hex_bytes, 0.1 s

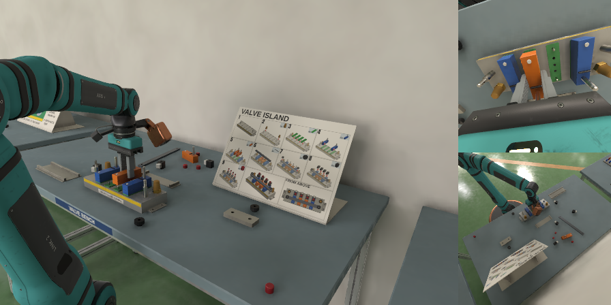R -309 387 952, 0 100 0, -81 0 59, 25. Camera 469, 1 31 95, 100 -4 0

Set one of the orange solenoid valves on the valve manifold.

7F880481E800800800E0B
